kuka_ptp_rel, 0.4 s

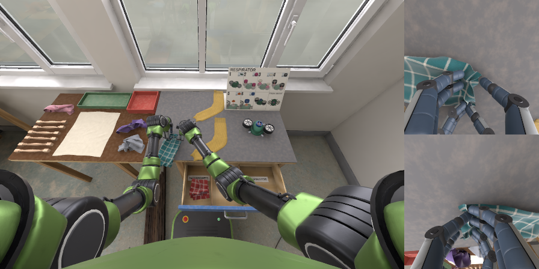R joints -33 25 66 -12 -48 -133, 605 150 784, 1 34 -94, -100 3 0, 0, tips 0 -8 144, 12 3 146, -12 3 147. L joints 2 15 84 12 -60 165, 626 218 785, 0 -4 -100, 98 -19 0, 28, tips 0 23 145, 12 -22 146, -12 -21 146. Torso joints 609. Base. Head 0 57. Camera 104 1 1601, 54 0 -84, 0 -100 0

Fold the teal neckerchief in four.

L: PTP_REL {A1 -0.19, A2 0.67, A3 -0.89, A4 -0.11, A5 0.26, A6 0.16}
L: GRIP(30.7)
L: SET_thumb({thumb_x 0.0, thumb_y -1.2, thumb_z -0.6})
L: SET_middle({middle_x 0.0, middle_y 1.3, middle_z -0.4})
